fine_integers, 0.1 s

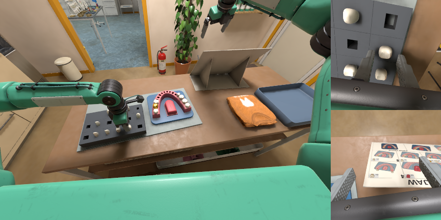R 820 -308 342, 42 -4 -91, 23 -96 15, 110. L 418 163 83, -1 0 -100, -98 -17 1, 38. Base. Camera 131 -5 548, 62 -4 -78, -6 -100 0
82038,-30753,34158,29474,3884,6456,11000,41785,16302,8269,24023,-20145,-208,3848,0,0,0

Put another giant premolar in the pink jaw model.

82089,-30744,34118,29471,3886,6448,11000,41877,16187,6535,24018,-20144,-191,3848,-4,0,2
